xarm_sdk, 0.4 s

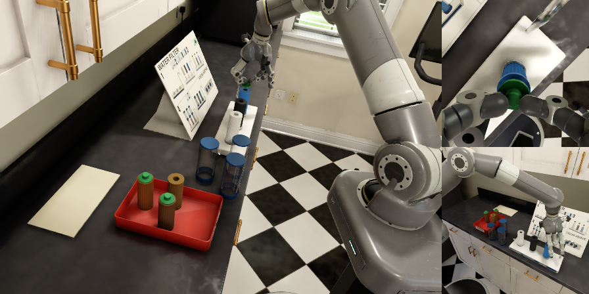R 290 -685 1090, 6 -13 -99, -92 -40 0, 10, tips 0 -19 158, 30 95 176, 0 14 159, -30 95 176. Camera 518 470 1640, -12 -79 -60, -99 4 14
arm.set_servo_cartesian([289.8, -684.6, 1090.3, -179.9, -8.3, -66.3])
arm.set_gripper_position(56)
arm.move_thumb(0.0, -19.4, 158.0)
arm.move_index(30.3, 94.6, 176.5)
arm.move_middle(0.0, 14.0, 159.4)
arm.move_ring(-30.3, 95.3, 176.3)

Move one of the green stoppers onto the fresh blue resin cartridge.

arm.set_servo_cartesian([287.9, -682.8, 1076.6, -179.9, -8.3, -66.3])
arm.set_gripper_position(0)
arm.move_thumb(0.0, -14.6, 155.5)
arm.move_index(30.3, 94.7, 175.7)
arm.move_middle(0.0, 6.2, 155.4)
arm.move_ring(-30.3, 95.2, 176.4)
